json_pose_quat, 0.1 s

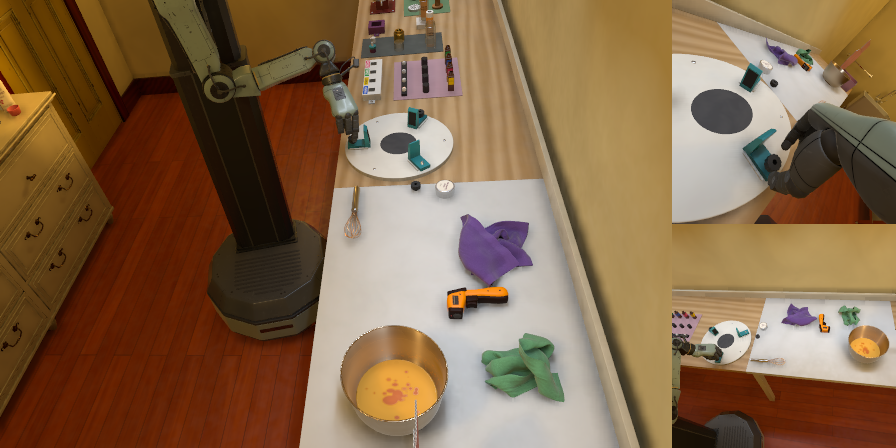R 160 427 57, 0 0 -100, 98 18 0, 26, tips 20 25 149, 20 87 150, 8 53 90, -14 48 80. Base. Camera 1620 338 1074, -72 -1 -70, 12 98 -14
{"arm": {"position": [0.160, 0.427, 0.057], "rotation": [0.003, 0.639, 0.770, -0.001], "gripper": 0.026, "thumb": [0.020, 0.025, 0.149], "index": [0.020, 0.087, 0.150], "middle": [0.008, 0.053, 0.090], "ring": [-0.014, 0.048, 0.080]}, "base": [0.000, 0.000, 0.000]}

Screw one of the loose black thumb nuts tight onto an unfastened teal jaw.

{"arm": {"position": [0.159, 0.429, 0.042], "gripper": 0.019, "thumb": [0.020, 0.030, 0.149], "index": [0.020, 0.083, 0.150]}}
